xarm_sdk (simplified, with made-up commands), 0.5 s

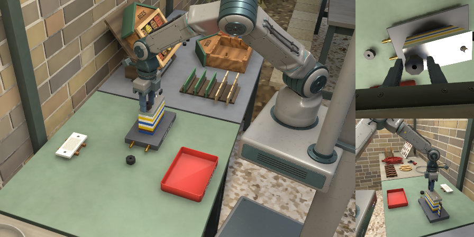R 524 231 150, -1 0 -100, 6 -100 0, 44. Base. Camera -134 1168 944, 40 -70 -60, -85 -52 5
arm.set_servo_cartesian([523.8, 230.8, 150.1, -180.0, 0.3, 3.5])
arm.set_gripper_position(336)
base.move(0.0, 0.0, 0.0)

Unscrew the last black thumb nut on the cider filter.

arm.set_servo_cartesian([523.0, 230.4, 149.9, -179.9, 0.3, 44.2])
arm.set_gripper_position(0)
